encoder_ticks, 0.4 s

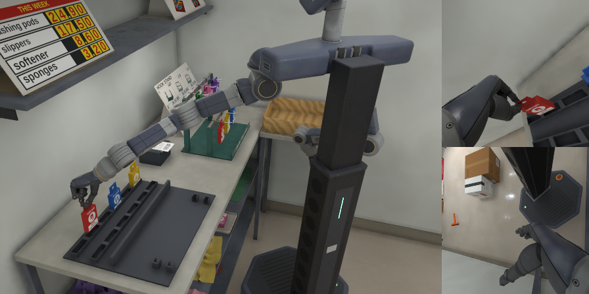R joints -18 -16 -14 90 -15 -109 -73, 147 -228 -21, -10 -90 -43, -49 42 -76, 96, tips 15 -12 123, 21 106 124, 4 106 125, -13 107 122, -28 104 102. L joints 72 67 76 47 -23 -55 -82, 79 861 159, -13 26 -96, -57 -81 -14, 0, tips 15 -39 124, 17 -52 125, 7 -45 63, -10 -42 56, -22 -42 51. Torso joints 672. Base. Camera -965 815 944, 79 -33 -51, -38 -92 1
1843,1869,1893,3067,1873,806,1214,96,15,-12,123,21,106,124,4,106,125,-13,107,122,-28,104,102,2869,2807,2910,2581,1788,1425,1114,0,15,-39,124,17,-52,125,7,-45,63,-10,-42,56,-22,-42,51,672,0,0,2048

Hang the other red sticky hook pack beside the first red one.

1843,1869,1894,3067,1873,807,1213,96,15,-12,123,21,106,124,4,106,125,-13,107,122,-28,104,102,2856,2817,2907,2607,1777,1404,1122,0,16,-47,122,18,-44,123,7,-45,63,-10,-42,57,-21,-41,52,672,0,0,2048
